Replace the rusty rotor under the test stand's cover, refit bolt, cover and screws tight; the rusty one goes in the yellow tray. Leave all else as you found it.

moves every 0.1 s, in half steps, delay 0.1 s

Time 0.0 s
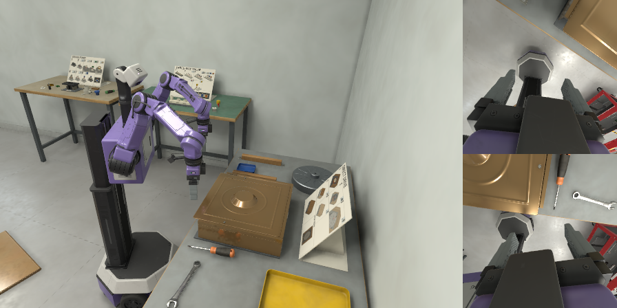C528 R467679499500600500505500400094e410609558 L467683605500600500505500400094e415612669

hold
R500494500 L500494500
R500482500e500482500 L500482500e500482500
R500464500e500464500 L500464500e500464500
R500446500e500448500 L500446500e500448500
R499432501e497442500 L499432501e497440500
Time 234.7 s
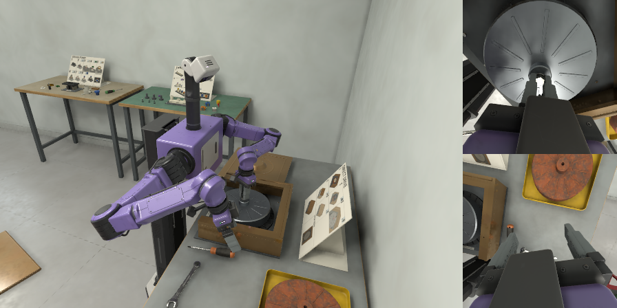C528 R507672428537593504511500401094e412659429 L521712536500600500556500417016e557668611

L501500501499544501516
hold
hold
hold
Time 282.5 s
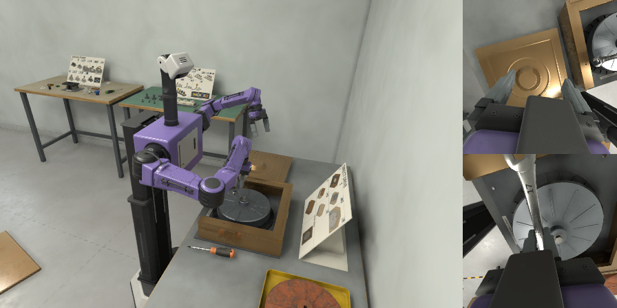C528 R515706549500600500595500468016e487659471 L547672629526593474430499428093e471657689

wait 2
R504502499500504500500
R511502498500508500500
R524506497500516500500
R537508496500522500500
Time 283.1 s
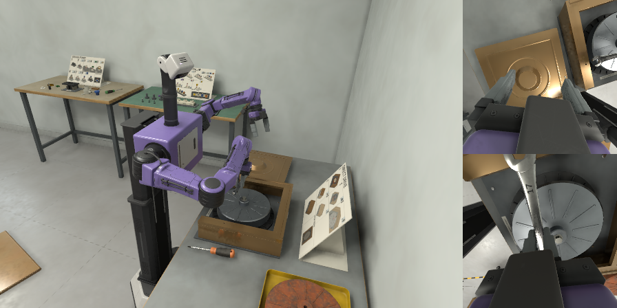C528 R516706549500600500594500466016e487659471 L547672629526593474430499428093e471657689

R550510495500530500500e506506516
R558512495501534499500
R557516494500534497500
R551516494500530497500
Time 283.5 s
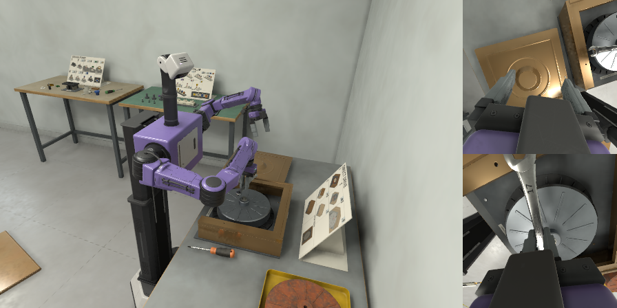C528 R522707549499600500588501453016e487660473 L547672629526593474430499428093e471657689

R538516497499524499500
R527514497500516500500
R514512498
R507510499501504499500
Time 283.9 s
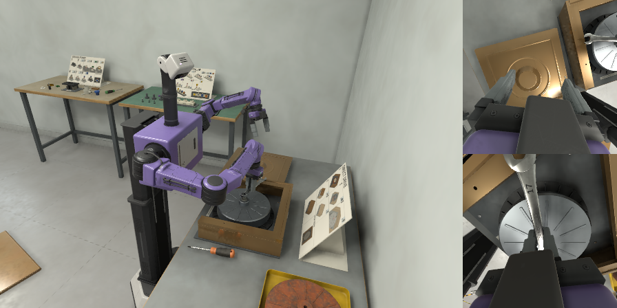C528 R530710548500600500580500440016e488660476 L547672630526593474430499428093e471657689

hold
hold
R500502500
R500504500
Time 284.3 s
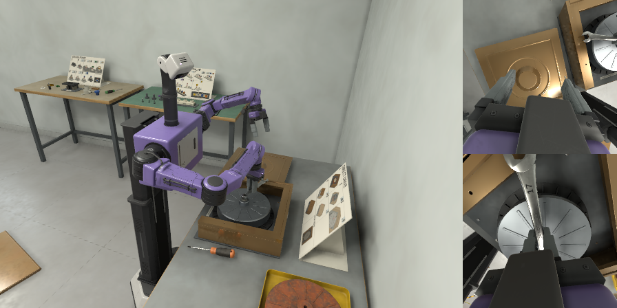C528 R530712548500600500580500440016e488661475 L547672629526593474430499428093e471657689

R500510500
R500512500
R500512500e499514501
R500510500
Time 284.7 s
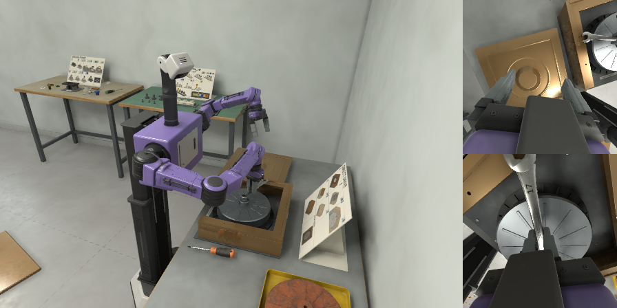C528 R530713548500600500580500440016e488661476 L547672629526593474430499428093e471657689

hold
R500504500
hold
hold
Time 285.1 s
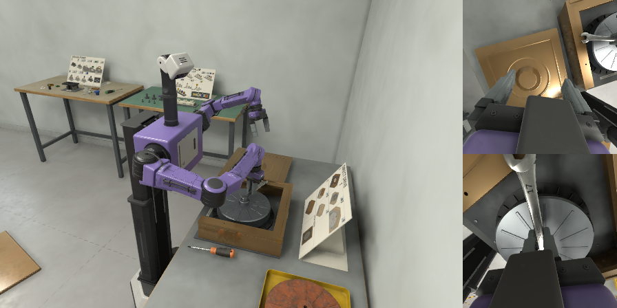C528 R530714548500600500580500440016e488663476 L547672629526593474430499428093e471657689

R503500497500506500500
R506500495500514500500
R510500491500524500500
R512500486501532499500
R513500485501538499500e498494491
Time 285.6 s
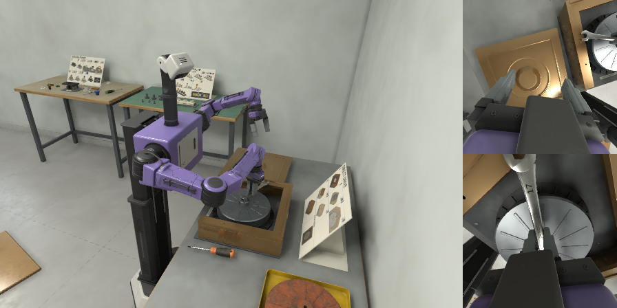C528 R531714548500600500576500435016e488662476 L547672629526593474430499428093e471657689

R514500482500542500500e498492491
R515500481500544500500e498492491
R514500479500544500500e499490493
R512500481500540500500e499490493
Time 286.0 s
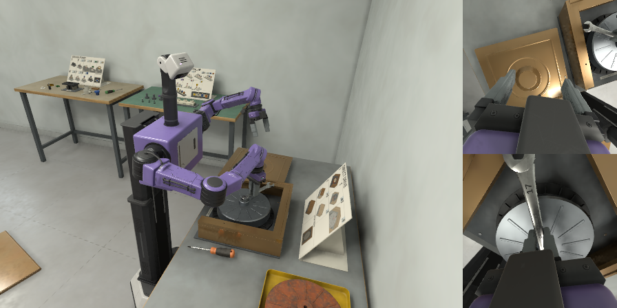C528 R533714546500600500562500422016e488661474 L547672630526593474430499428093e471657689

R511502482499534501500e499492496
hold
R506502489499518499500
hold
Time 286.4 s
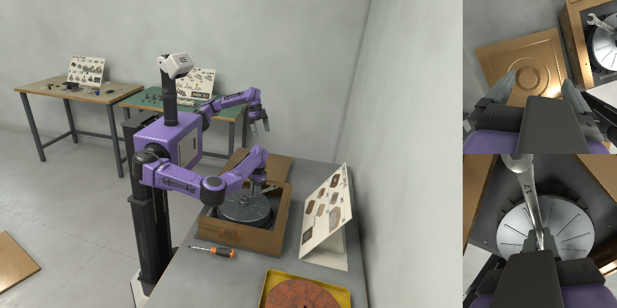C528 R534714544500600501550501413017e488660473 L547672630526593474430499428093e471657689

hold
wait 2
R505502490
R506502486499512501500
R508502482499514501500
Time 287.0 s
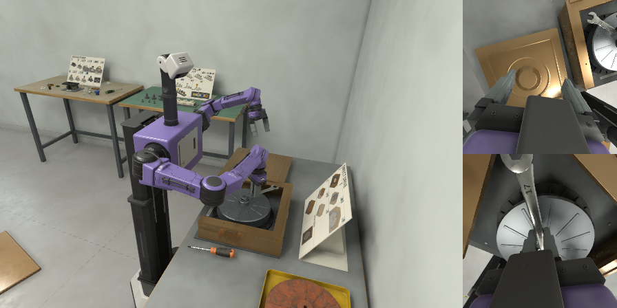C528 R534714544500600501548500413017e488660473 L547672630526593474430499428093e471657689

R509502478500516500500
R511502476499516499500
R511502476
hold
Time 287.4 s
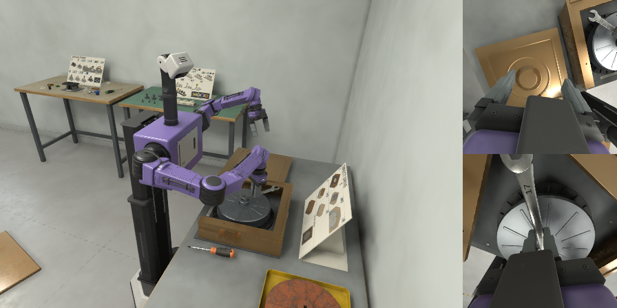C528 R535714543499600501545502411017e487660473 L547672630526593473430499428093e471657689

R509502478
hold
R508502479496508498500
hold
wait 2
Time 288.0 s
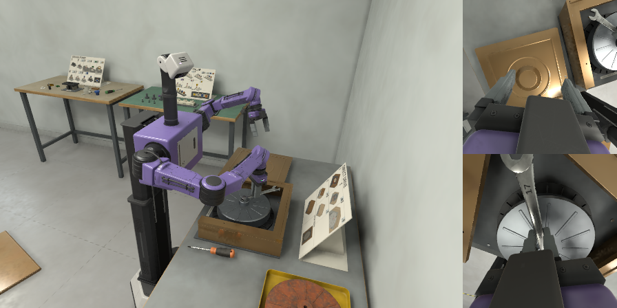C528 R535714543499600502543502410017e487660472 L547672630526593473430499428093e471657689

R509502478496508498500
R511502476496510498500
R513502472496512498500
R513502469496512498500
R511502468496512498500
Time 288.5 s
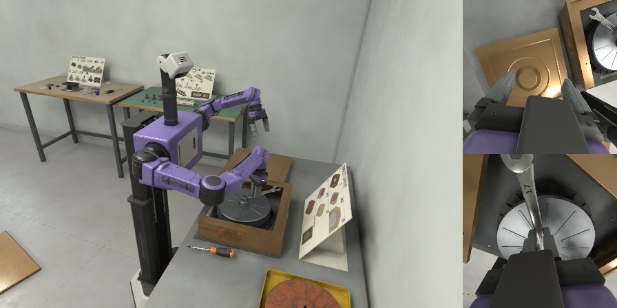C528 R535714542499600502541502409017e487660472 L547672630526593473430499428093e471657689

R511502468
R511502471494508497500
R511502471
hold
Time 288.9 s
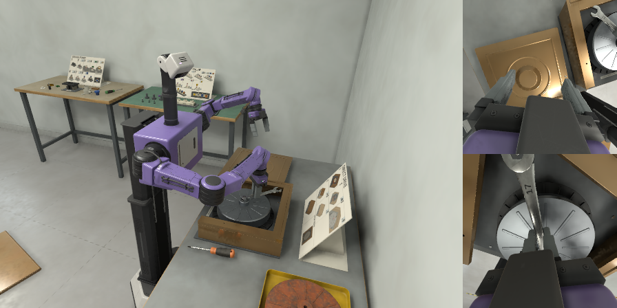C528 R535714542499600502538502408017e487659472 L547673631526593473430499428093e471657689

hold
R508502476494502497500
R508502482494498497500
R505502490494494497500
R500502497494490497500
R499502501496488498500e504506510
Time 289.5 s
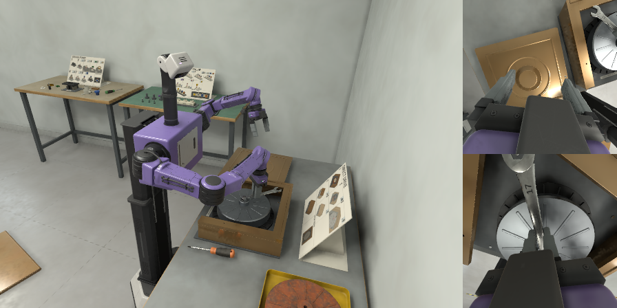C528 R535714542499600502539502408016e487659472 L547672630526593473430499428093e471657689

R497502506497486497500
R497502506
hold
L499500501
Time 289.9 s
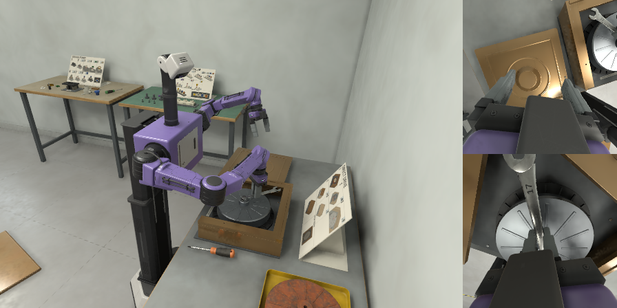C528 R535714542500600500543500410016e487660473 L547672629526593474430499428093e472657689

L499500501
hold
hold
hold
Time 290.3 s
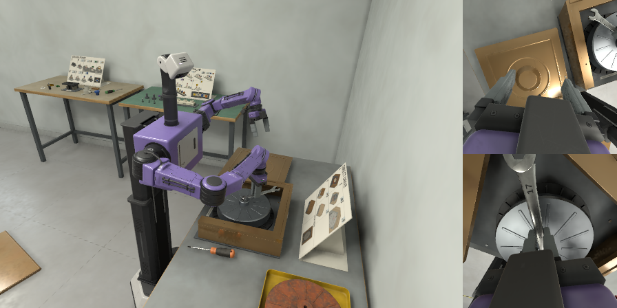C528 R535714543500600500545500411016e488660473 L547672630526593474430499428093e471657689

R499500499500500500500 L500498497
R499500499499498501500
R497498500
R499496499497500503500
R500492497500504503500
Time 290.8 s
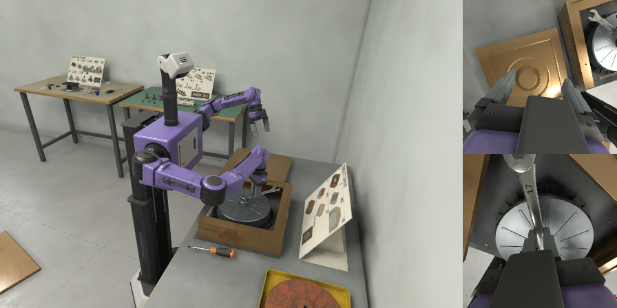C528 R535714543499600499545500411016e488660474 L547672630526593474430499428093e471657689

R499490499500502503500 L499500499
R499486499500498500500
R497482500
R499478499
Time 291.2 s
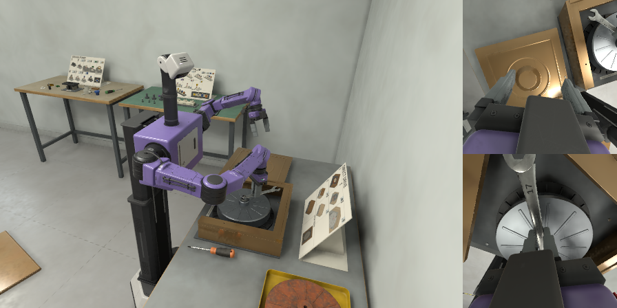C528 R535713543498600499545500411016e488658474 L547672630526593474430499428093e471657689

R499476499501500499500
R500474500
R500468500501502499500e500486497
R501462501e499482496
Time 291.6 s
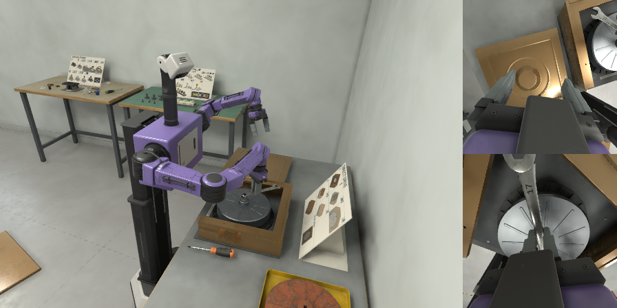C528 R535710542499600499545500411016e488656474 L547672629526593474430499428093e471657689

R500462500500500497500e499482496
R500468500500502497500e499482496
R496476496500508497500e497484494
R492486488501520499500e494488484
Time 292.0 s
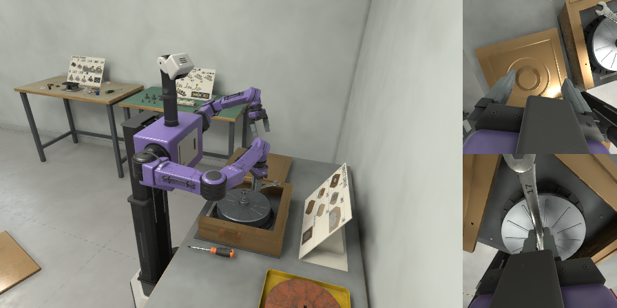C528 R535704543500600500545500411016e488653473 L547672629526593474430499428093e472657689

R484488477500538500500e488484475 L500500500
R476488465500554500500
R463484447500570500500
R448484428500578500500e454464423
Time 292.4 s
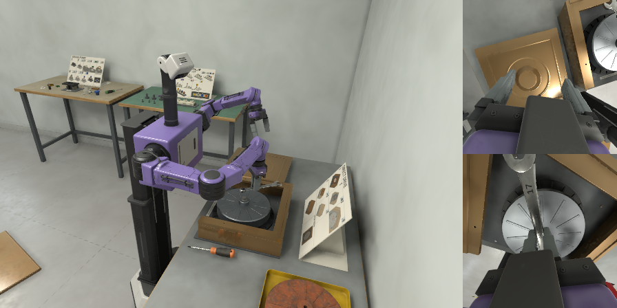C528 R533702540500600500529500404016e487651470 L547672629526593474430499428093e471657689

R432488408501582501500
R420492392501580501500
R412496377501576501500e397476388
R405498370501572501500e380484390
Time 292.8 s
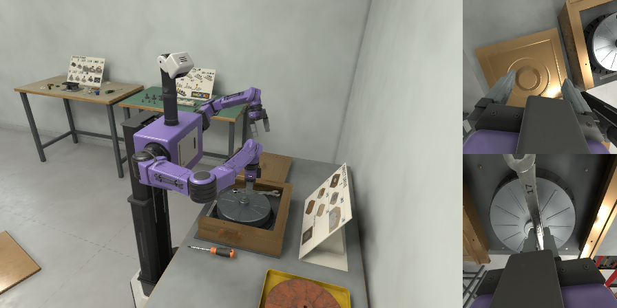C528 R522700525501600500482500402016e474644452 L547672629526593474430499428093e471656689

R401498366499572501500e367492397
R400498364499570501500
R403500361499570501500
R406500359500570503500e334508435
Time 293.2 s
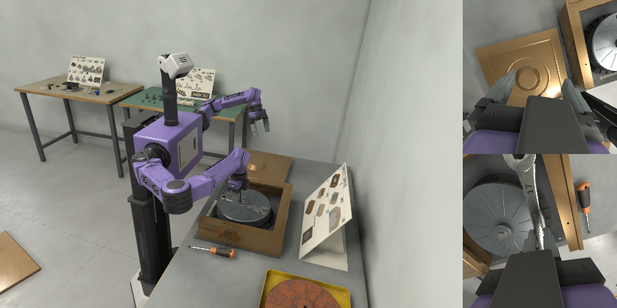C528 R510700506501600500450501414016e458643439 L547672629526593474430499428093e471657689

R410500357500570503500e325516449
R413500355500568503500e322526465
R417500353499568501500e324532482
R419500352499568501500
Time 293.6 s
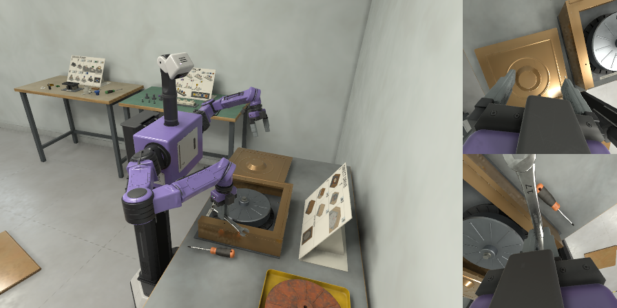C528 R496700484501600501421501439016e431645429 L547672629526593474430499428093e471657689

R418504355499570501500
R418512361499572501500
R419534379499576501500
R418556399499580501500
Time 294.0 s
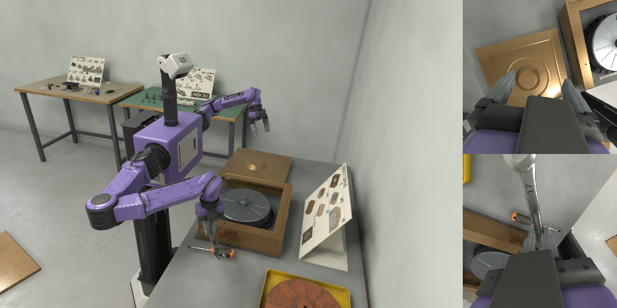C528 R484701461501600501404501472016e405650430 L547672629526593474430499428093e471657689

R422584427499582501500
R430606450499578501500
R443620471499566501500
R457624483499550501500
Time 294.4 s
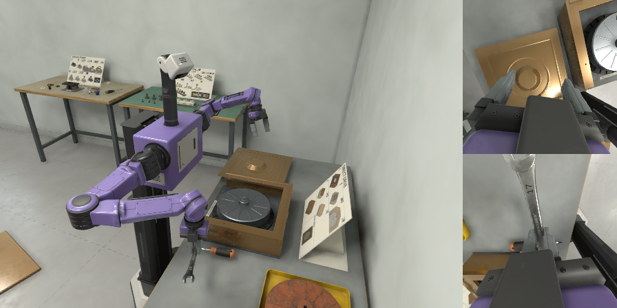C528 R471714447501600501402500520016e386656437 L547672629526593474430499428093e471657689

R472618490499532501500
R485606495
R493586498
R497566500
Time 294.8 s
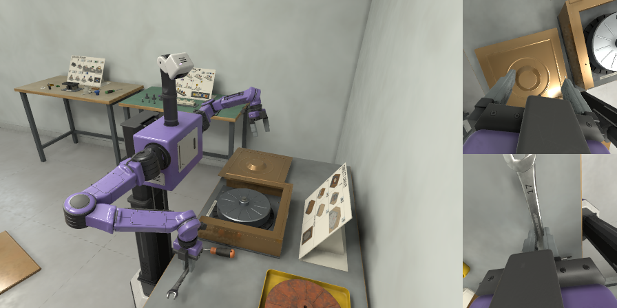C528 R467731445500600500407500537016e386656437 L547672629526593474430499428093e471657689

R499544499
R500526500
R499512499
hold
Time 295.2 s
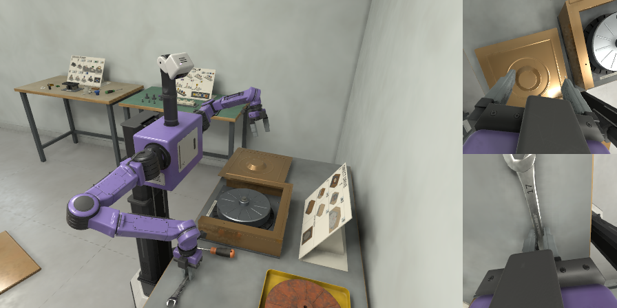C528 R467739445500600500407500538016e388656436 L547672629526593474430499428093e471657689

hold
R500500500500500500516
hold
hold
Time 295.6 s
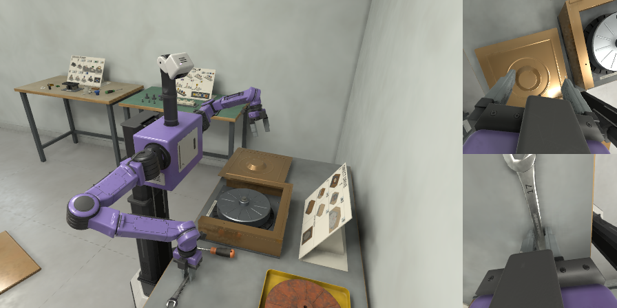C528 R466740445500600500407500538033e388656436 L547672629526593474430499428093e471657689

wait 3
R500496500
R500480500
R500458500
R500428500
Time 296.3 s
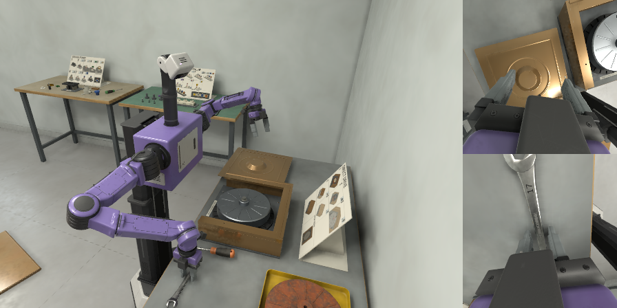C528 R466739445500600500407500538032e388656436 L547672629526593474430499428093e471657689

R499406501
R499404501
R500418500500498500540
R506440495499492501540
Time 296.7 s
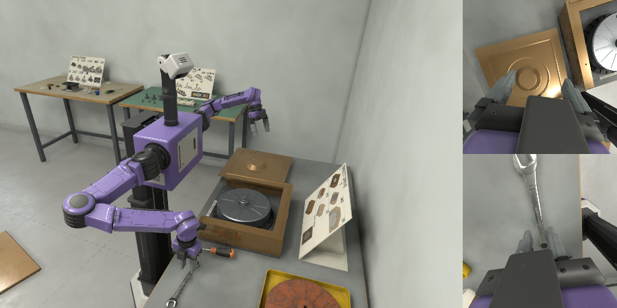C528 R466727445500600500407500538032e384657438 L547672629526593474430499428093e471657689

R510456488496480501540
R519458480491462502540
R528450471489442502540
R535436465484422501540
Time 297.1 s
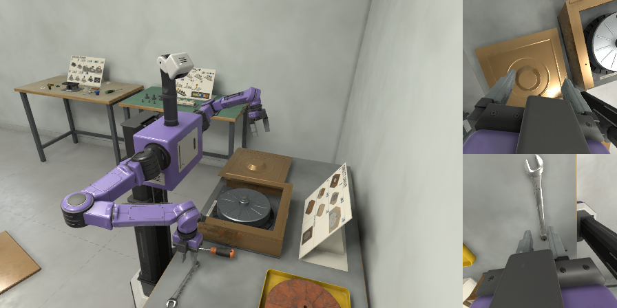C528 R468718444500600498404501529044e384656438 L547672629526593474430499428093e471657689

R538424462483406499522
R538418465482398498500
R535414470480394496500
R532414476480394493500
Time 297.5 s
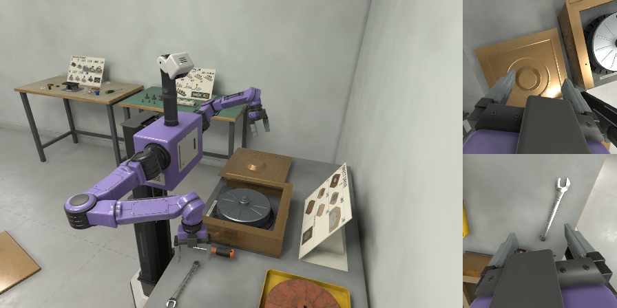C528 R473707438503599490401502483094e388656436 L547672629526593474430499428093e471657689

R528412483481394491500
R523412490484392488500
R519414497484392485500
R514414503487392482500
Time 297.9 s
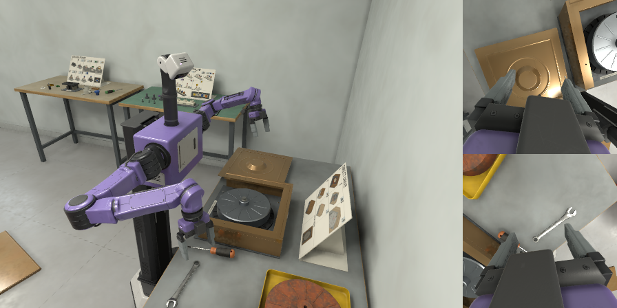C528 R478693435515598486427501432094e388657436 L547672629526593474430499428093e471657689

R512414508489394483500
R511420512492402483500
R508430512494412484500
R505446512496432487500
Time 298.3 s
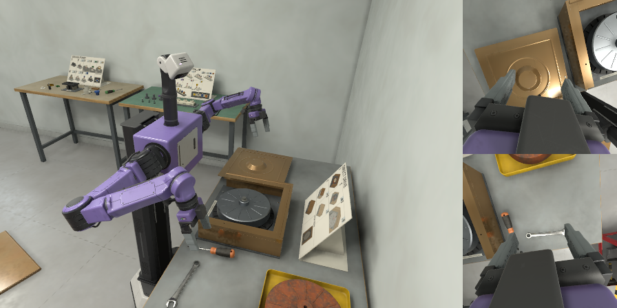C528 R481678436532595495482501402094e386660438 L547672629526593474430499428093e471657689

R502460509499450490500
R503476506500470494500
hold
hold
